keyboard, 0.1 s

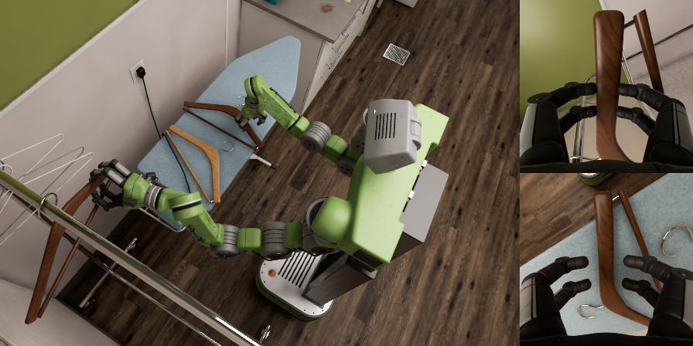R 87 1322 936, 0 100 -1, -85 0 -52, 44, tips 18 -30 130, 18 30 130, -18 30 130, -18 -30 130. L -348 864 407, -97 0 24, -11 88 -46, 24, tips 18 21 129, 18 -19 130, -18 -20 130, -18 21 129. Camera 2257, 9 88 46, 100 -10 0

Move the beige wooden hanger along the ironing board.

L> x15 thumb 0 7 4 index 0 -11 8 middle 0 -11 9 ring 0 12 11
